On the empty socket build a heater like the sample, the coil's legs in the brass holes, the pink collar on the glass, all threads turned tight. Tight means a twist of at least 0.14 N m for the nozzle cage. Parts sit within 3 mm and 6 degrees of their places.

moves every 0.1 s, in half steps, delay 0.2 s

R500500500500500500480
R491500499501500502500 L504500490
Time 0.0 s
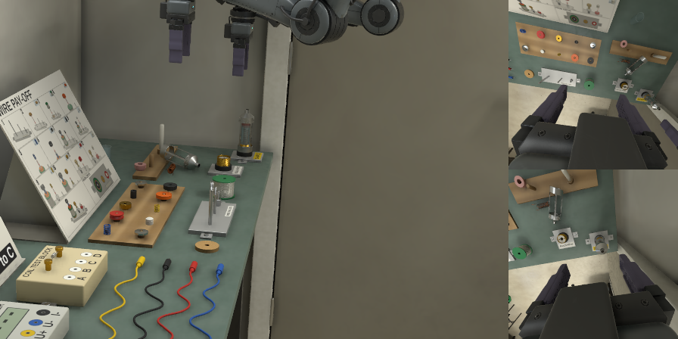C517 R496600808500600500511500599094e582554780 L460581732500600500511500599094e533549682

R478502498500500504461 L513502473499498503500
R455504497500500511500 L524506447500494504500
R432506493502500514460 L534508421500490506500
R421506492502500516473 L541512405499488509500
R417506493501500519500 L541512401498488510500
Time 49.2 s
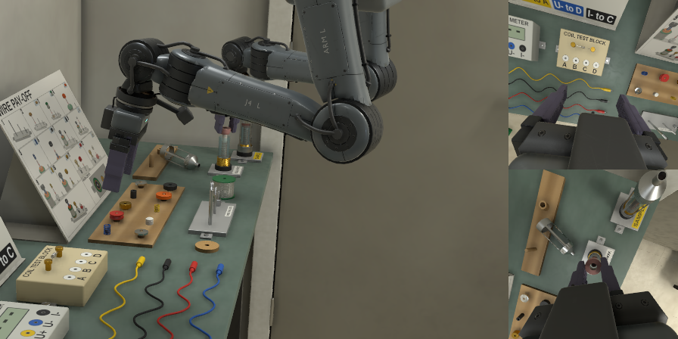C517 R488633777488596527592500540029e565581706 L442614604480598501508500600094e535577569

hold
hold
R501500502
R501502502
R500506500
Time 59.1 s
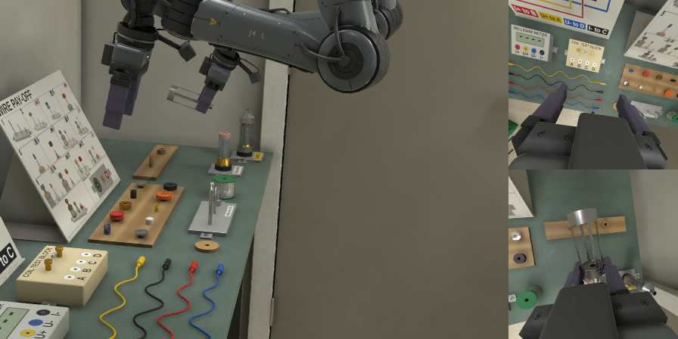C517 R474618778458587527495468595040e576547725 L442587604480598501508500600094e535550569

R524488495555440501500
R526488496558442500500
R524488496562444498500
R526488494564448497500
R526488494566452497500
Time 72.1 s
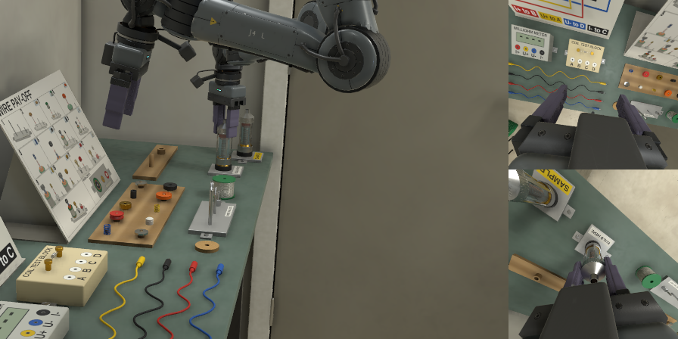C517 R488636777500600499539499408040e535553707 L442587604480598501508500600094e535550569

R499498498500598500500
R499498498500562500500
hold
hold
R499498498499500498510
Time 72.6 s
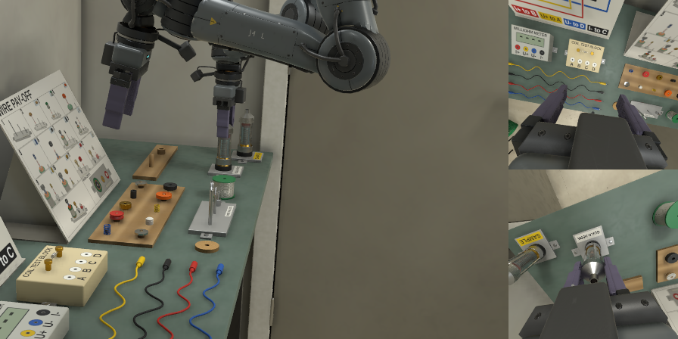C517 R488636777500600499473499404040e528552706 L442587604480598501508500600094e535550569

R499498498500500500509
hold
hold
R501500502499492498500
R501500502500454500500
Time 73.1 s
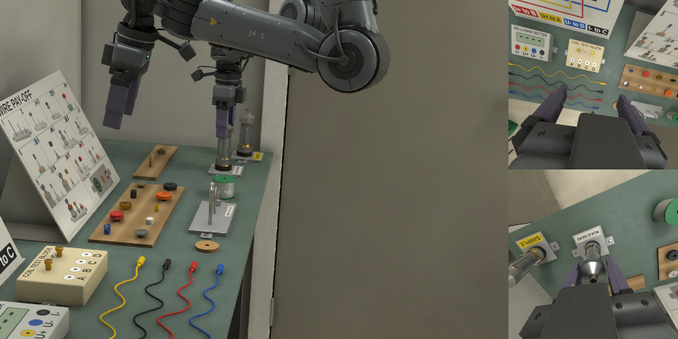C517 R488636777500600499472499404049e528552706 L442587604480598501508500600094e535550569

R501500502500412500500
R502500499500396500500
R500500500501394502500
R500500500499394503500
R500500500498394501500
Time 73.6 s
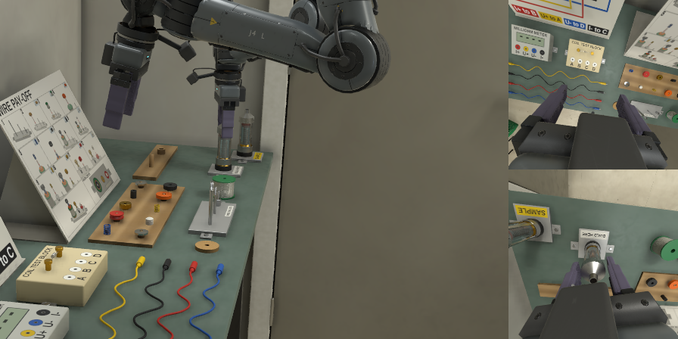C517 R488636777501600499537499407049e537554707 L442587604480598501508500600094e535550569

R500500500500396500500
R500500500501396502500
R500500500499394503500e524500522
R501500502498394501500
R501500502498396501500
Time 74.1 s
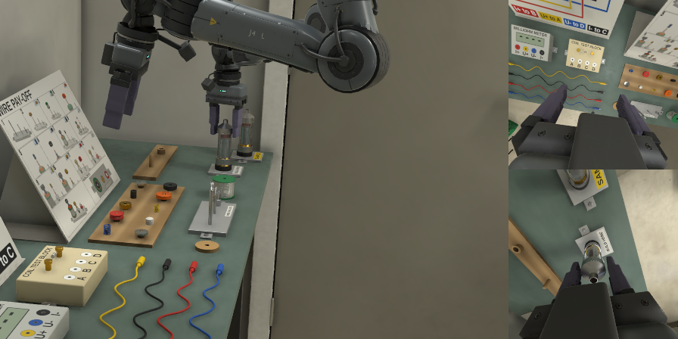C517 R488636777501600500600499495049e545554712 L442587604480598501508500600094e535550569

R497500499498396501500
R500500500498394501500
R500500500498394501500
R500500500499394503500
R500500500499394503500
